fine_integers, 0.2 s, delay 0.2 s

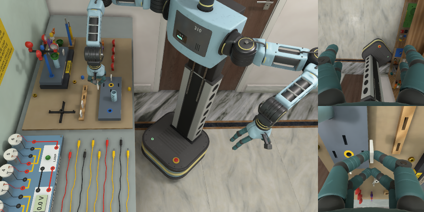R 423 -302 105, -13 -16 -98, 75 -66 0, 0, tips 19 -7 131, 19 9 131, -19 6 130, -19 -5 130. L 251 469 239, 0 -1 -100, 77 -64 0, 112, tips 19 66 131, 19 -66 131, -19 -66 131, -19 66 131. Base. Camera 941 525 1139, -48 -38 -79, -70 71 8
42270,-30233,10478,27720,12483,-2845,1,1876,-678,13051,1857,944,13105,-1857,570,13007,-1857,-468,13000,25113,46942,23909,28442,13239,-41,11170,1857,6611,13104,1857,-6614,13101,-1857,-6613,13101,-1857,6615,13101,0,0,0

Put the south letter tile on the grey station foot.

33596,-27131,11064,27787,12483,-2987,0,1876,727,12323,1857,-1392,11824,-1857,-1331,11889,-1857,1470,11817,25131,46954,23891,28444,13239,-35,11170,1857,6611,13103,1857,-6614,13101,-1857,-6613,13101,-1857,6615,13100,-17,12,-1
